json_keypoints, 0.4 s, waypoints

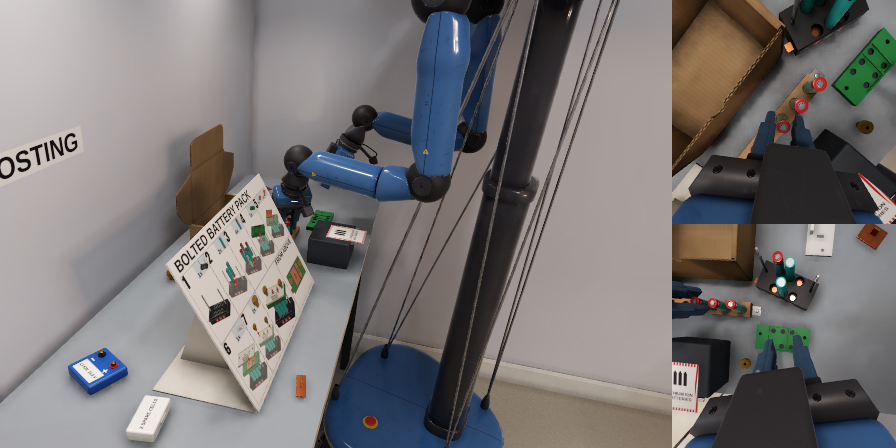R 396 -37 133, 37 21 -91, 49 -87 0, 26. L 413 158 68, 25 -26 -93, -71 -70 0, 26. Base. Camera -169 1193 652, 35 -83 -44, -90 -43 10
{"right": {"points": [351.5, -61.9, 241.7, 384.4, -17.1, 132.8, 407.1, -57.1, 132.9]}, "left": {"points": [382.4, 188.8, 179.8, 396.5, 141.6, 68.0, 428.9, 173.8, 67.8]}, "base": [0.0, 0.0, 0.000]}

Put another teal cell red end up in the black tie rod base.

{"right": {"points": [351.2, -61.8, 240.8, 384.5, -17.0, 132.1, 407.0, -57.2, 132.1]}, "left": {"points": [382.2, 188.8, 181.7, 400.9, 146.1, 69.9, 424.5, 169.3, 69.9]}}
